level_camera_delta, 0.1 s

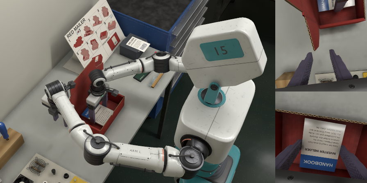R -107 1447 1026, 0 100 0, -46 0 -89, 100. L -256 1323 890, -3 99 13, 88 9 -47, 45. Base. Camera 1477, 4 78 63, 100 -6 0

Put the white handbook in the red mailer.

R497512502500500500511 B500500500
